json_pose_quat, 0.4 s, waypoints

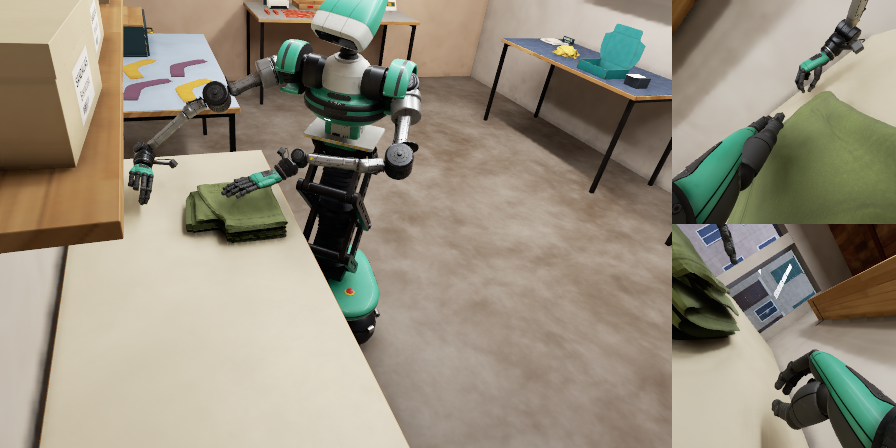R 598 -488 851, 67 23 -71, 49 58 65, 13, tips 15 33 124, 23 61 126, 7 61 125, -10 40 66, -21 39 60. L 459 -161 868, 26 -24 -94, -67 66 -35, 29, tips 56 -104 74, 27 -143 97, 4 -153 103, -18 -144 97, -40 -123 85. Base. Camera 1709 512 1748, -80 -23 -56, -34 94 9
{"right": {"position": [0.598, -0.488, 0.851], "rotation": [0.282, 0.375, 0.844, 0.259], "gripper": 0.013, "thumb": [0.015, 0.033, 0.124], "index": [0.023, 0.061, 0.126], "middle": [0.007, 0.061, 0.125], "ring": [-0.010, 0.040, 0.066], "little": [-0.021, 0.039, 0.060]}, "left": {"position": [0.459, -0.161, 0.868], "rotation": [0.073, -0.380, 0.908, -0.164], "gripper": 0.029, "thumb": [0.056, -0.104, 0.074], "index": [0.027, -0.143, 0.097], "middle": [0.004, -0.153, 0.103], "ring": [-0.018, -0.144, 0.097], "little": [-0.040, -0.123, 0.085]}, "base": [0.000, 0.000, 0.000]}

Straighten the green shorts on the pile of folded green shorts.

{"right": {"thumb": [0.015, 0.032, 0.124], "index": [0.023, 0.060, 0.126], "ring": [-0.010, 0.040, 0.067], "little": [-0.021, 0.039, 0.059]}, "left": {"position": [0.392, -0.235, 0.838], "rotation": [0.082, -0.337, 0.915, -0.205], "ring": [-0.018, -0.145, 0.097]}}
